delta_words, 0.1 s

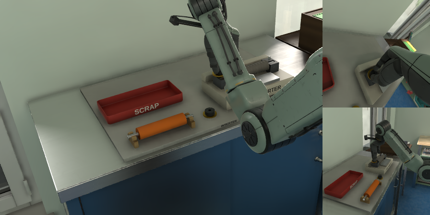R 125 527 1073, -1 100 1, 51 -1 86, 6, tips 19 39 148, 21 74 150, 8 53 90, -13 48 80. Camera 644, -5 52 85, 100 9 0

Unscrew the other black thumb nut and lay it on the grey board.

R right 1 down 6 near 1 ccw 19 tipright 1 close 1t500501501i500500501m500500500r500500500
